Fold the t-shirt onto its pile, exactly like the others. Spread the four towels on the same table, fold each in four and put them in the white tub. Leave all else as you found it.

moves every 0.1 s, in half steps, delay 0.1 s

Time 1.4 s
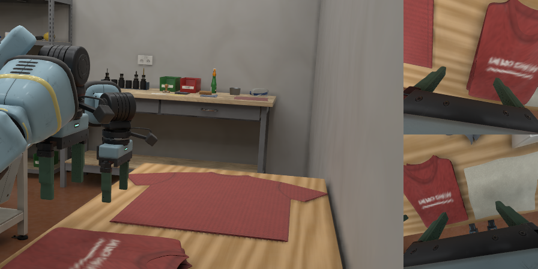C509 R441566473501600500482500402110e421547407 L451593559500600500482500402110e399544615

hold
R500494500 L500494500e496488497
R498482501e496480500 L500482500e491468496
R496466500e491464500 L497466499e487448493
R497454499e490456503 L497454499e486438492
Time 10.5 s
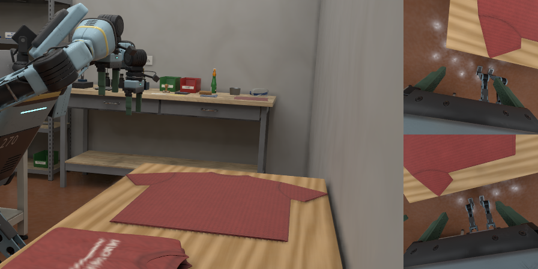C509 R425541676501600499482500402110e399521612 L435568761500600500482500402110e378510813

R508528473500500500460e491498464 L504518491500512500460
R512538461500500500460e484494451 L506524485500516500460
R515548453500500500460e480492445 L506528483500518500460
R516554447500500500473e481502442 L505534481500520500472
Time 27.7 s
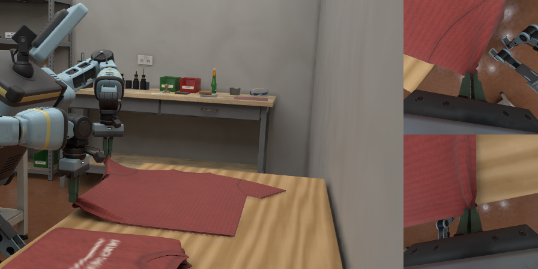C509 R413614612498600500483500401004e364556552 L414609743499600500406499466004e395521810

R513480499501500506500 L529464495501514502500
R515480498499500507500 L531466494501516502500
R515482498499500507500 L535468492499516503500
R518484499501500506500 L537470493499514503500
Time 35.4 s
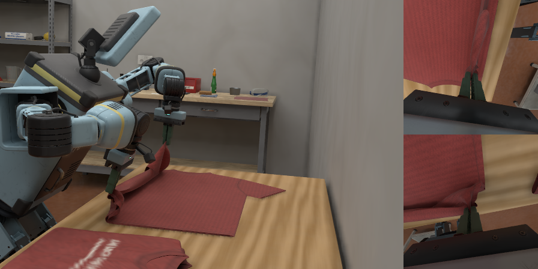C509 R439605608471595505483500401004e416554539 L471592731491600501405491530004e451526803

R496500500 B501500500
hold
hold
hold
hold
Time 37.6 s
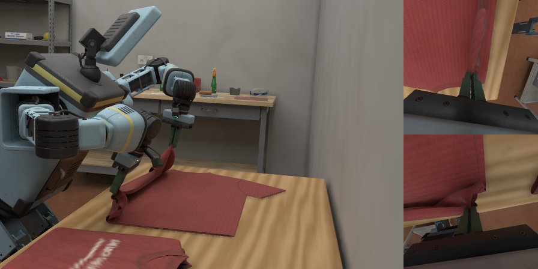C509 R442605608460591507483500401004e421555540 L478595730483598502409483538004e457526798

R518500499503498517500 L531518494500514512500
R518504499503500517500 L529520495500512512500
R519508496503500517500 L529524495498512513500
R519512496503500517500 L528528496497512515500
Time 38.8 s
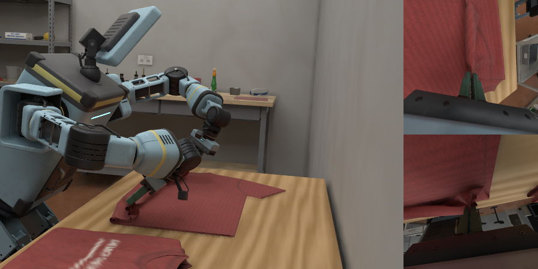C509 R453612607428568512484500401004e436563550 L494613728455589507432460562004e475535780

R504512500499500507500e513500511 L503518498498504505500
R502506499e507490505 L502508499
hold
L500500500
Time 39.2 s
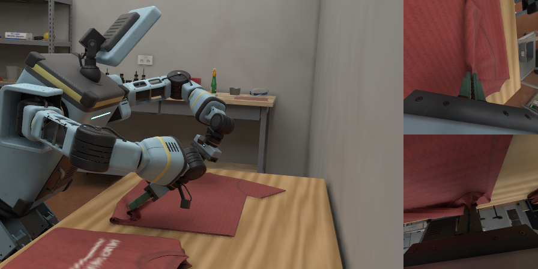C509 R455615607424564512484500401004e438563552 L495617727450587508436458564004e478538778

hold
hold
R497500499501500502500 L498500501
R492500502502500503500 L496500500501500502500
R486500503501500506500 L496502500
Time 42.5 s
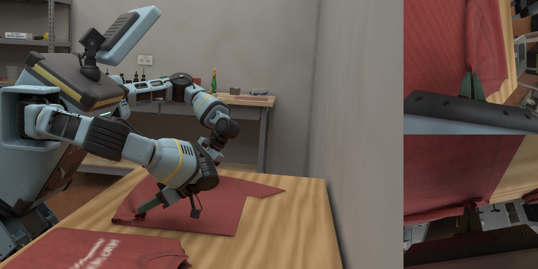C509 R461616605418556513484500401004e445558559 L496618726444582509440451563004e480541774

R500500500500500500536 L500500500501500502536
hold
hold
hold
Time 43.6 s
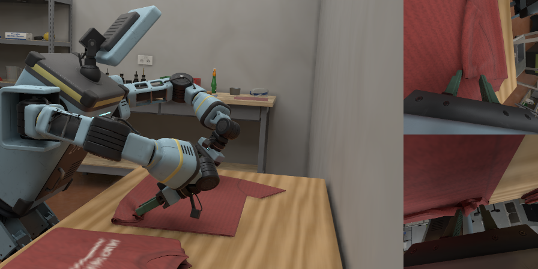C509 R462616604418556513484500401040e445558559 L496618726443582510440451563040e481541773

R532490496 L531488494
R536488494e520486523 L537484493499500498500
R538484495500498491500e516466521 L538480495501496493500
R538478495497498483500 L538476495502492487500
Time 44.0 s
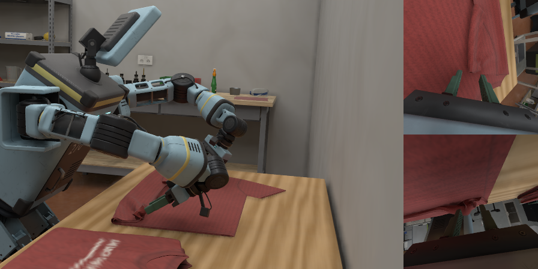C509 R469614603419557513484500401040e449557563 L504615725444582509439451563040e482541769

R536472494497500479500 L536468494505490484500
R536468494496500477500 L535464492504488482500
R533462493496500477500 L531462494502488483500e493486508
R530458497496500477500 L530458497502488483500e493494513
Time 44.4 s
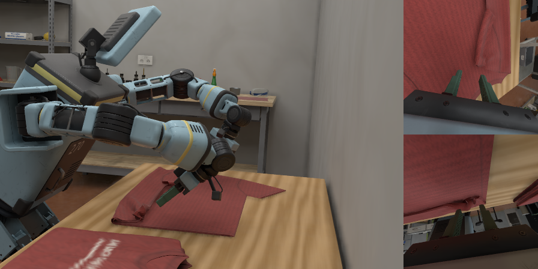C509 R477607602429569511484500401040e449550564 L511608724454588507429458556040e482536768

R526458497497500479500 L526458497503490485500e493488508
R521460497498500480500 L519460496504492486500e491480505
R514466497498500485500 L512468498503492489500
R508474498497500490500 L508476498502494492500
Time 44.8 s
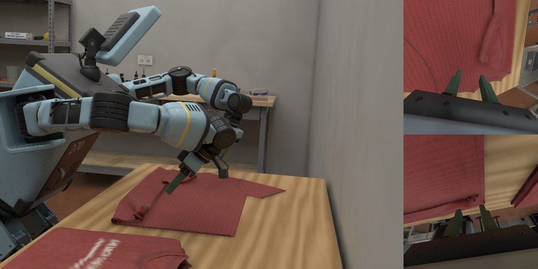C509 R482598601441580510484500401040e447543562 L517599723463593506420465550040e480534770

R504486500 L504486500
hold
hold
hold
R494500501499506498505 L489502497501494497520
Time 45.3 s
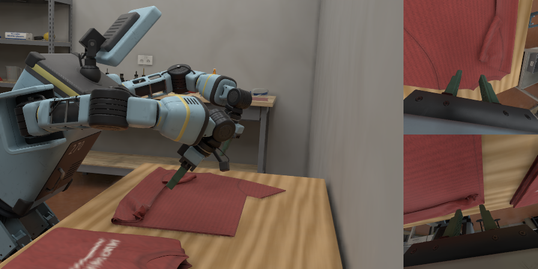C509 R483596601443582509484499401040e446541562 L517596723466594506419467548040e479532770

R488500502495514496500 L477502492501486497500
R482500505493520492500 L468500488502480495500
R479502507491526491500e473484476 L463500487503476494500
R478502506488530491500e466482473 L458502487503472494500
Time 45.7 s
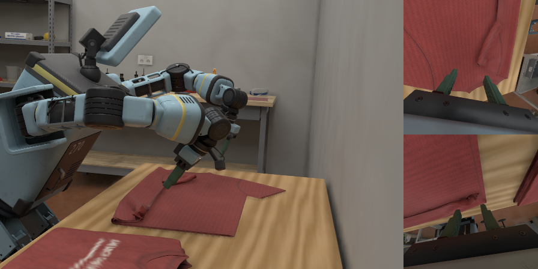C509 R480596602447584511475497403045e443540559 L513597721468595504414469540060e478530773

R478502506490532490500e466486473 L456504488503470494500
R478504506490532490500 L458504487505468493500
R477502504488532491500 L461504488504468491500
R479502503488532491500 L463504491502470492500
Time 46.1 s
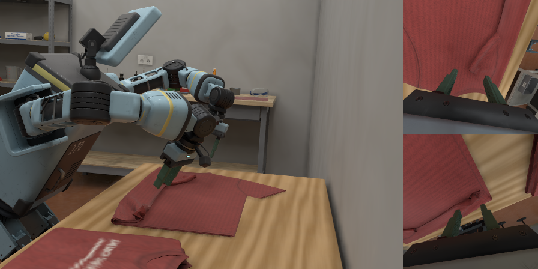C509 R475597603457589515452492413045e435536553 L504597718473596500405473518060e474527778

R481504504490532490500 L461506492503470494500
R484504504489532488500 L464506493505470493500
R483504503488532491500 L467508494505470493500
R483504503488532491500e475486489 L469510494503468494500
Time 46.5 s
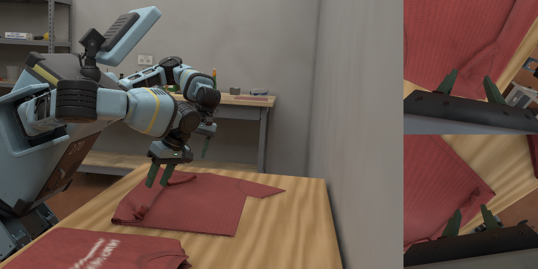C509 R471598604468593516431489428045e428535548 L495598716480598498402480495060e470524782

R486506503488532491500 L470510496503468494500
R486504503490532490500e476500486 L471510498505470493500
R487506501489532488500e478510485 L472512500504470491500
R488506500487530489500e485508490 L474512499504470491500
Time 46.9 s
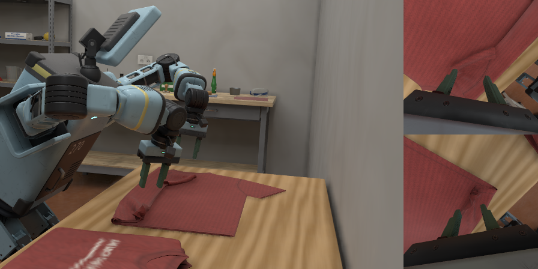C509 R468599605479597514415489449045e423533545 L489601715486599497405486471060e467521784

R489506501488530491500e486500492 L475512500503470494500
R489508501488532491500 L476514502503468494500e495496503
R490510499488534491500e489504492 L478516501504468491500
R492508498490532490500e492510493 L479516503505470493500
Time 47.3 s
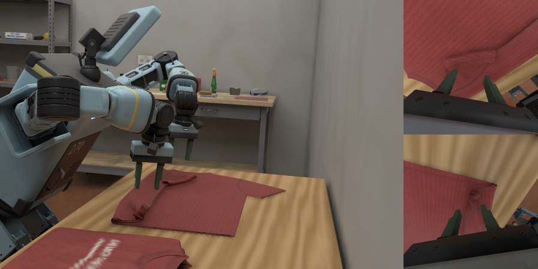C509 R465600605490599508404493471045e420534543 L483604715493600497415492449060e465520785

R493510499490532490500e494506494 L480518502505470493500
R491518500491530491500e500502500 L481524504503470494500
R491528500493528495500e505508502 L482534505503472496500
R494544501496526497500e509516500 L485548506502478499500e519532501
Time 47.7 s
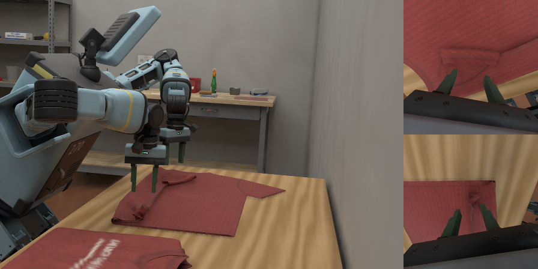C509 R463603605499600502400499496045e419535542 L478608716499600500429499430060e465518784

R496558500497522499500e512522500 L490560506500482500500e525548507
R497554499500516500500e512520500 L492556507500484500500e520540503
R498540501500512500500 L494540506500490500500e513524499
R497522499 L497520502499496498500e505508497
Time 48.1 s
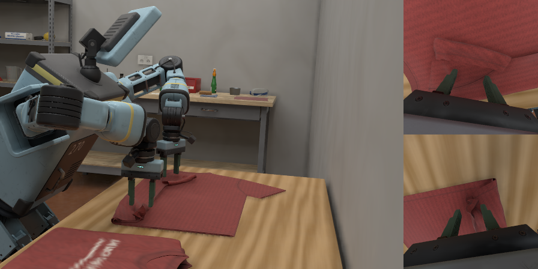C509 R462614605500600500401500513045e421539543 L476620717500600500440500420060e470525783

L500506500
hold
hold
R501500502500500500460 L505500497
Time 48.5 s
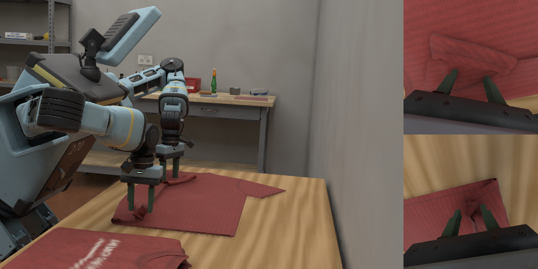C509 R462617605500600500401500516045e422540543 L475622718501600500442500419060e470526783

R500500500500500500460 L510500494
R500500500500500500460 L515500489
R500500500500500500471 L518500488e509512492
L522500486e511520499
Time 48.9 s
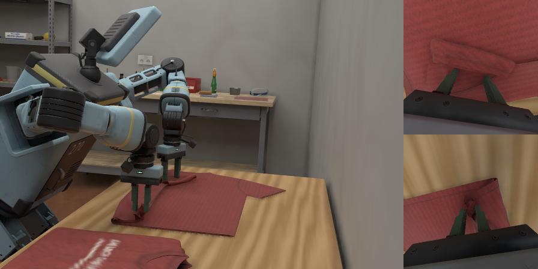C509 R462617605500600500401500516015e422540543 L477622716501600500442500419060e471526781

L522500486e511520496
L521500484e511514491
L521500484e511516491
L521500484e510518494
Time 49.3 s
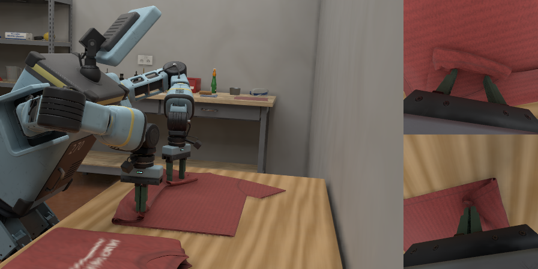C509 R462617605500600500401500516003e422540543 L482622713501600500442500419060e474530780

L523500485e510514490
L523500485e510514490
L522500486e509516492
L522500486e509516492
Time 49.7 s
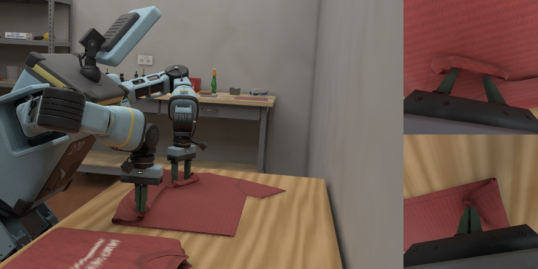C509 R462617605500600500401500516003e422540543 L487622710500600500442500419060e476534778

L521500484e510516490
L522500483e510508485
L523500485
L522500486
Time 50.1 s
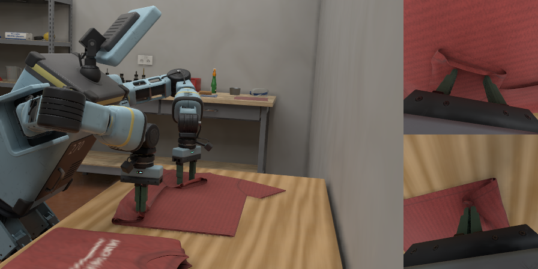C509 R462617605500600500401500516003e422540543 L492622706500600500442501419060e478537775

L521500484e509514491
L521500484e509522492
L519500489e507514492
L514500492e505510493
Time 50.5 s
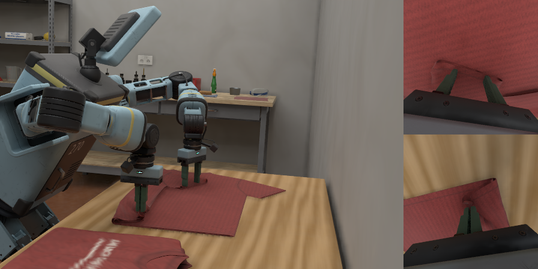C509 R462617605500600500401500516003e422540543 L497622703500600500442500419060e480539773

L509500492e503504494
hold
hold
hold
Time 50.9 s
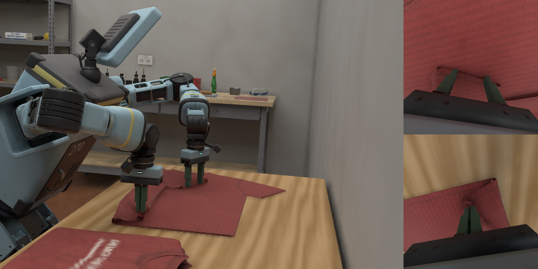C509 R462617605500600500401500516003e422540543 L499623701500600500442500419060e481540771

hold
R498494501501500506500 L503492501
R497488502503500510500 L504484500
R495482503502500512500 L504476500
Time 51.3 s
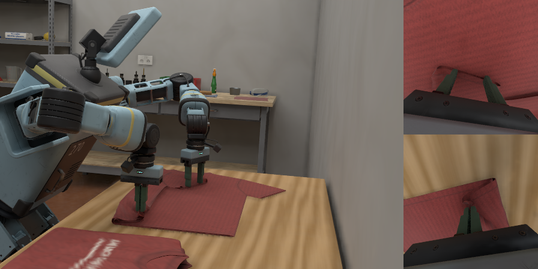C509 R462616605499600500401499516003e422540543 L499622701501600500442501419060e481540771

R492478502503500517500 L504470500
R490474503503500521500 L506466499
R490474503503500521500 L506466499
R488476502505500520500 L506468499
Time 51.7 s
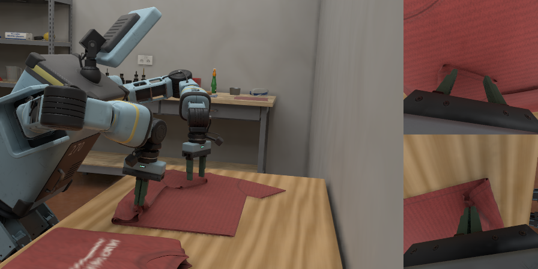C509 R460611605486599502402486516003e423539544 L500615701501600500442500419060e480536772

R486478503505500520500e509488509 L506470499
R484478504503500521500 L508472502e497494504
R482478505503500521500 L509474509
R480480505503500521500 L510476513
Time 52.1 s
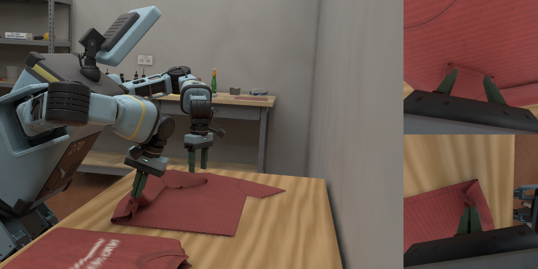C509 R457606606471596505406471515003e425536546 L502608701501600500442501419060e479533772

R480480505503500521500 L512474516
R478482506504500523500 L510476522
R475486505504500523500 L509476525
R475492505503500521500 L507476526
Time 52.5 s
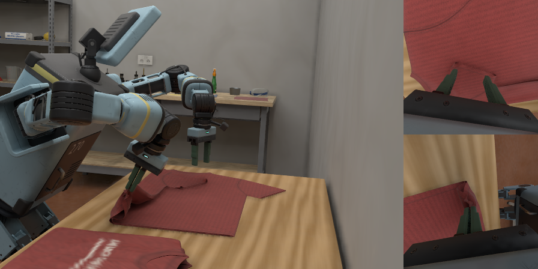C509 R452602607456589508412455514003e427536547 L504603705501600500442500419060e477532775

R475496505503500521500 L506476524
R474500503503500521500 L506476527
R472504504503500521500 L505476529
R473508506505500520500 L503478530
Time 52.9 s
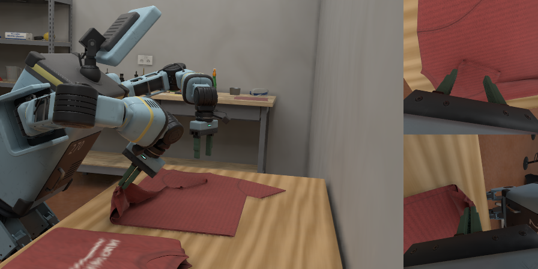C509 R447601608442581510420441513003e429538547 L506597711501600500442500419060e474530780

R477508504503500517500 L504480528
R480508502501500513500 L503484521
R487508501501500511500 L503490517
R494506501 L500496509
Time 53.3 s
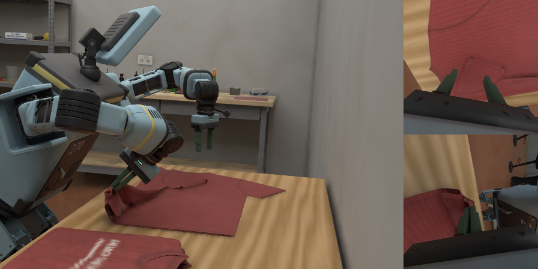C509 R442602609432572511429431512003e430541548 L506593717501600500442500419060e471529784

R498502501
L500500500
hold
hold
hold
